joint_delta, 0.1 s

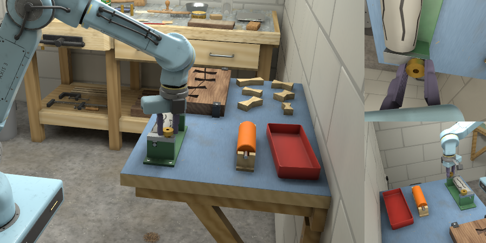R joints -21 20 -8 96 -18 76 56, 524 128 89, -1 1 -100, 91 42 0, 27. Torso joints 370. Camera 683 -867 571, -12 90 -42, 99 15 3

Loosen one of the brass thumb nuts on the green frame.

R535495554506483493270473
